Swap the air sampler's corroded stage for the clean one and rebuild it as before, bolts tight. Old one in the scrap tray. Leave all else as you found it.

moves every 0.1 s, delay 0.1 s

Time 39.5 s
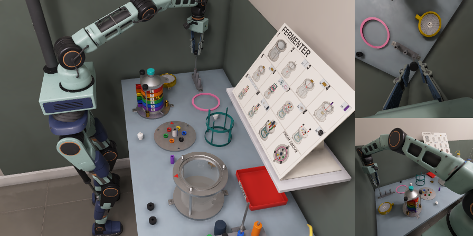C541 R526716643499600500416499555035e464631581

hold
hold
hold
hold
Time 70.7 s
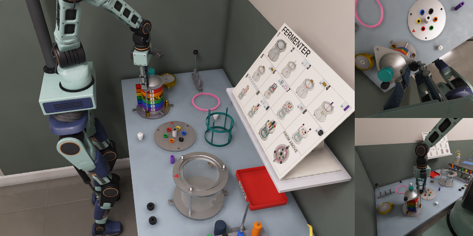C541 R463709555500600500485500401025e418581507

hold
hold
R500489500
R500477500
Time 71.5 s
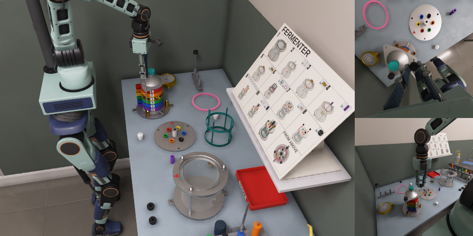C541 R463693556501600500485500401025e408580504

R500453500
R501453501e489503490
R505455502e495500498
R513461505e503497507
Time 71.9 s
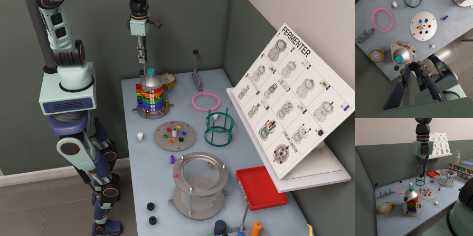C541 R464672556501600500485500401025e401582497

R531478512e518491524
R546494518500501500500e531488539
R549503522500504499500
R543506522500508498500e537501526
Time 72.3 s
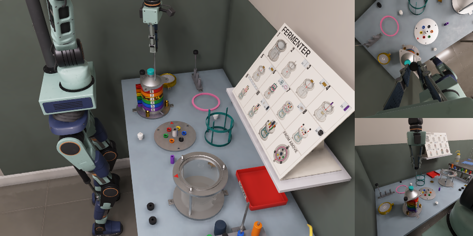C541 R478665562499600500484500401025e408579506

R539508525500514498500e544511513
R537514532500524499500e546514516
R535520539500534499500e544514526
R534523544500540498500e542515532
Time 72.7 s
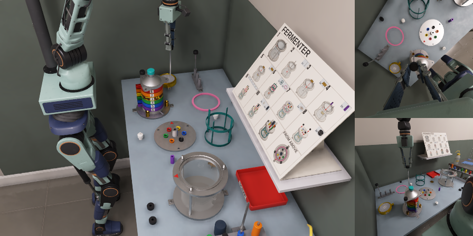C541 R494669574499600500457500410025e427582515

R534524546500543498500
R534524547500544499500
R533523547500544499500
R533521548500543498500
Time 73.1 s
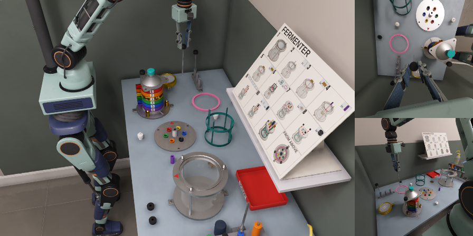C541 R509679594499600500412499453025e446590531

R532520548500543498500
R533521549500544499500
R532520547500542499500
R527517542500537498500
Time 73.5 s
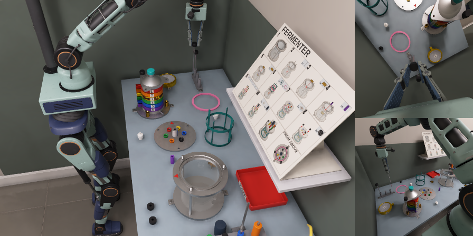C541 R523687614498600500401499515025e459604551

R522514535500531498500
R516511525500522499500
R510508514500513499500
R504503506500506499500
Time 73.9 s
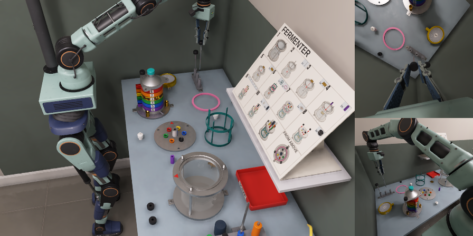C541 R531692627499600500415499553025e465620569

hold
R500500500
hold
hold
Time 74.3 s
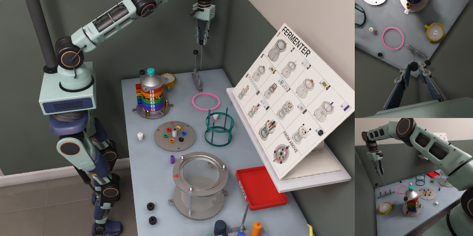C541 R532693628500600500417500555025e465621571

R499500500
R496504503
R492509505501500500500
R491514505
R492515504
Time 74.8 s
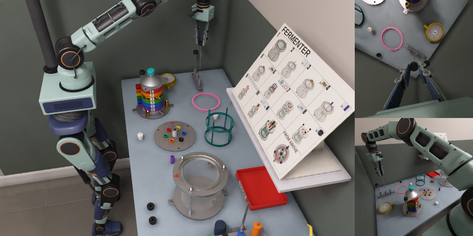C541 R530695629500600500417500555025e465620570

R496515502
R499513501
R500510500
R500508500
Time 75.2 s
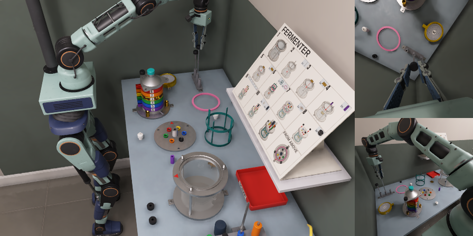C541 R528701631500600501417500555025e465620570

R500505500
hold
hold
hold
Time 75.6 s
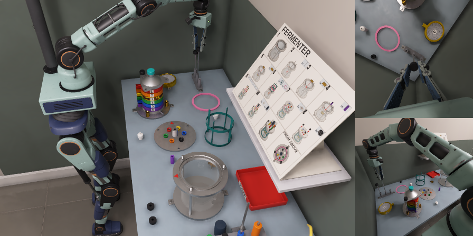C541 R528704631500600501417499555025e465621570

R500509500
R500518500
R500523500
R500522499
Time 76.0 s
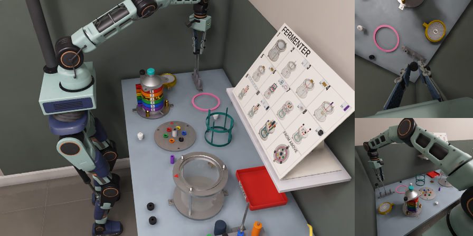C541 R528709631500600501417499555025e466622570

R500519499
R500513500
R500505500
R500501500
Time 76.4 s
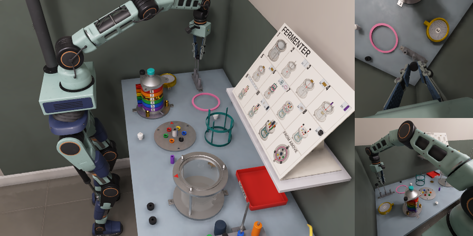C541 R528716630500600501417499555025e467625570

R500500500
hold
R500500500500501499517
hold
R500500500500500500500
hold
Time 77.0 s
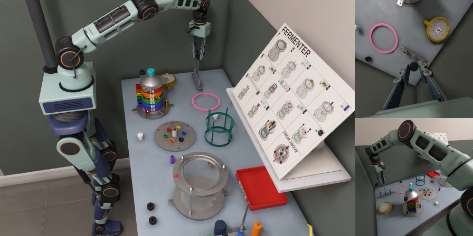C541 R528716630501600501417500556033e467624570

hold
hold
hold
hold
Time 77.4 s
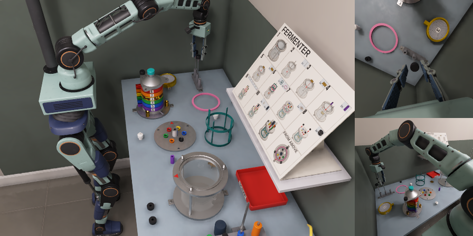C541 R528716630500600501417500556043e467624570

hold
R500490500500501500500
R498480498500504500500
R491477493500515500500
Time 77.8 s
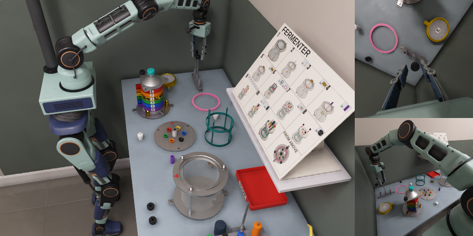C541 R528715630500600501417500556043e467624570

R483480486500528500500e489470484
R477481482500537500500
R474481479500541500500
R471483479500543501500
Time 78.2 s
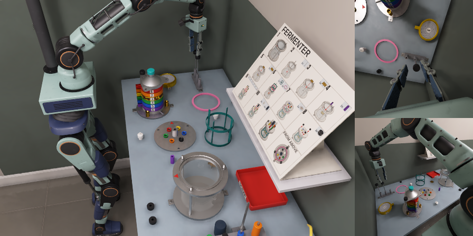C541 R522705625501600501443500582043e461611564

R469486478500544501500
R467490478500545501500
R464493478500545501500
R462496477500544501500
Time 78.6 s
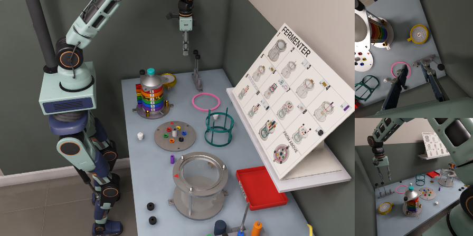C541 R508699616501600501506499600043e449595559

R460498477500543501500
R459498477500544501500
R459499477500544501500
R458499476500544501500
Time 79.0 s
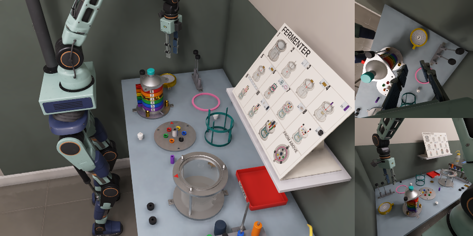C541 R491698606501600501566498575043e433583556

R458499476499544501500
R458500477499543501500
R458500477500543501500
R462500478500539501500
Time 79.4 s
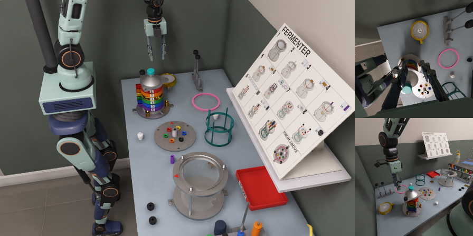C541 R473698595501600501598499519043e416575552

R467500481500534501500
R477500487499524501500
R486500492499514501500
R494500497499507501500
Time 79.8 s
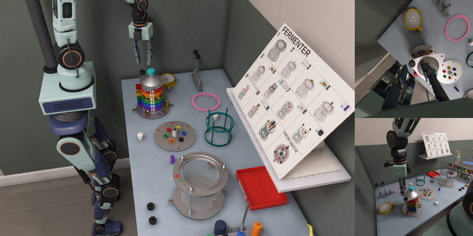C541 R458698587501600501595499469043e403572547

R498500499
hold
hold
R500508500
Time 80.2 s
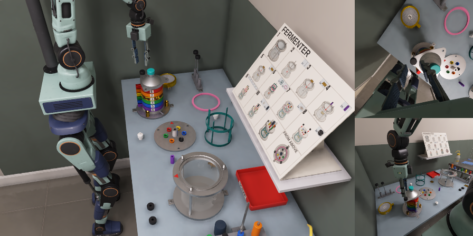C541 R457698586500600500593500463043e402572546

R500516501
R500523501500499501500
R500525501
R500522500
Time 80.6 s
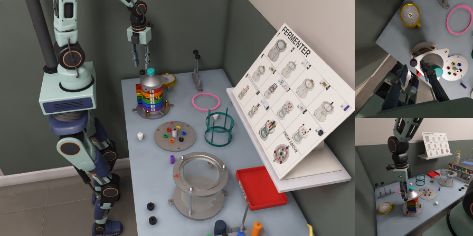C541 R457704586500600500593500464043e406573549

R499516500500500500460
R499508500500500500460
R500503500500500500460
R500500500500500499466
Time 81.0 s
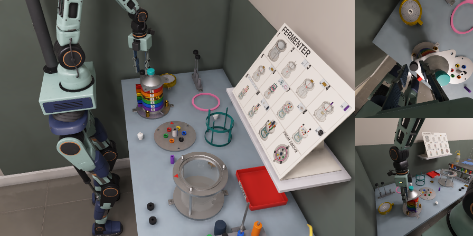C541 R457711586499600500593501464034e412574552

hold
hold
hold
hold
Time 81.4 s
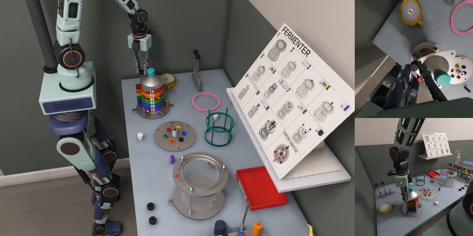C541 R456711586499600500593500464025e412574552

R501500500501476500500
R501500500501452500500
R501500500501442500500
R501500500500440500500e505501493
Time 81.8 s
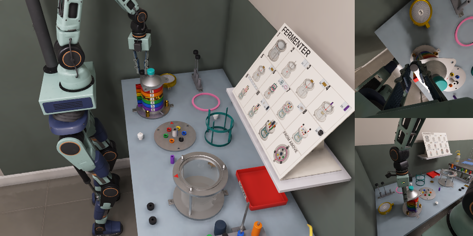C541 R456711586499600500600501497025e412574551

R501500500500440500500
R501500500501441501500
R501500500501440501500
R502500500501440500500
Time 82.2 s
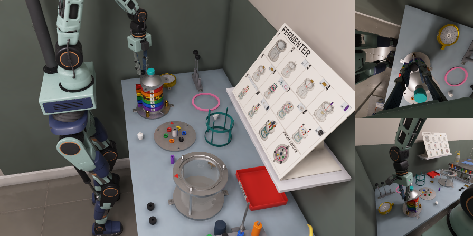C541 R456711586499600500564500576025e414575548

R502500500501441500500
R502500500501441500500
R502500501501440500500
R502500501501440500500
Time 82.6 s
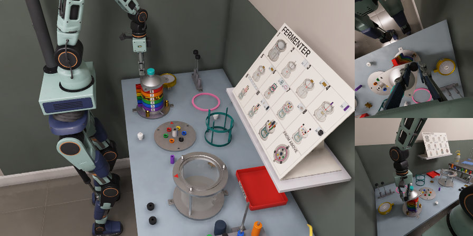C541 R456711586499600500481500598025e415575547

R502500501501440500500
R502500501501441501500e507501490
R501500501501441501500
R501500501501440501500
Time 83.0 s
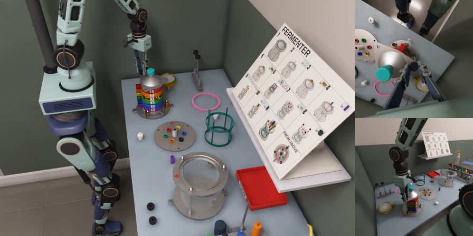C541 R456711586500600499411500547025e417575544

R501500501501441501500
R501500501501440501500
R501500501501441502500e514504485
R501500501501441502500
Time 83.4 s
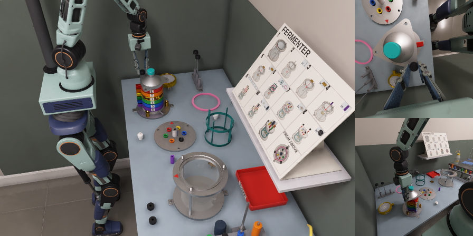C541 R456711586500600500408500460025e419576540

R501500501500440501500
R500500501500441501500
R500501501500442501500
R500501500500447501500e519511479
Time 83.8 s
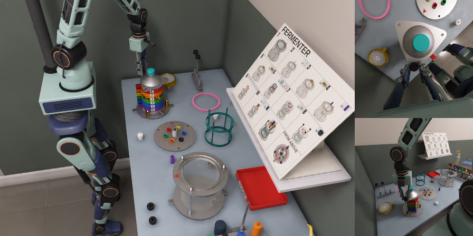C541 R457711586500600500474500404025e425578533

R500501500500467501500
hold
R500501500500498501500
hold
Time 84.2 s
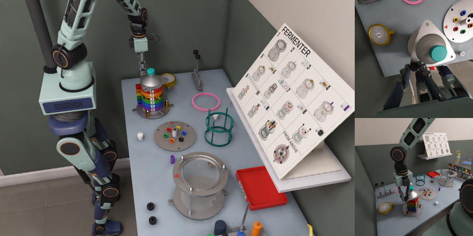C541 R457711586500600500525500403025e430581528

hold
R500501500500502500510
R500501500500507500500
R500500500500525500500
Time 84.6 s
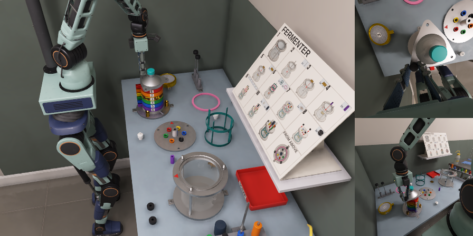C541 R457711586500600500524500403029e430581528

R500500500500544500500
R500500500500555500500
R500499500500558500500
R500499500499559500500
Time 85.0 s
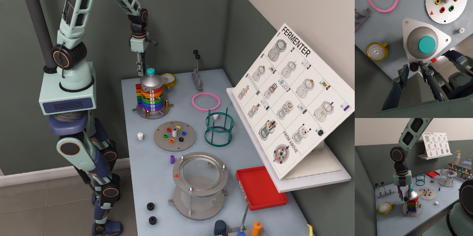C541 R457711586499600500469500405035e425578533

R500500500499559500500
R500500501500560500500
R500500500500560500500
R500500500499560500500
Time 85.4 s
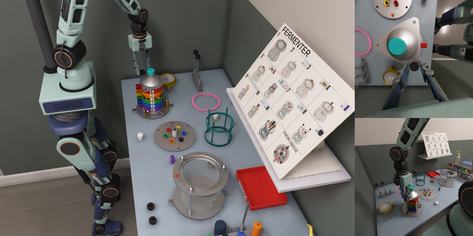C541 R457711587499600500407499464035e420576540

R500500500499559500500
R500499500499559500500
R500500500499559500500
R500500500500559499500
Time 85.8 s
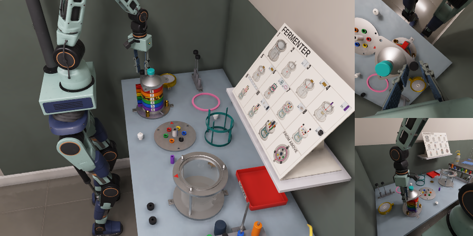C541 R457711586499600500414499551035e417575544

R500500500500560499500
R499500500499559500500
R500500500499559501500
R500500500500559500500
